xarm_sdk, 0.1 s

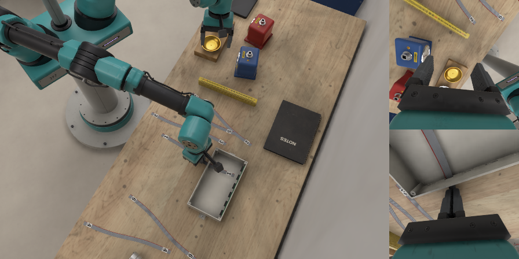R 830 67 17, 11 3 -99, 24 -97 0, 3. L 576 348 173, 22 -23 -95, -71 -70 1, 80. Camera 1109 -176 1144, -30 24 -92, 63 78 0
right.set_servo_cartesian([830.0, 67.0, 17.1, -179.9, -6.4, 14.2])
right.set_gripper_position(26)
left.set_servo_cartesian([575.6, 347.8, 172.5, 179.5, -18.5, -45.5])
left.set_gripper_position(723)

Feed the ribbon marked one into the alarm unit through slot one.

right.set_servo_cartesian([830.0, 67.0, 20.6, -179.9, -6.4, 14.2])
right.set_gripper_position(132)
left.set_servo_cartesian([577.2, 344.0, 172.4, 179.5, -20.1, -47.0])
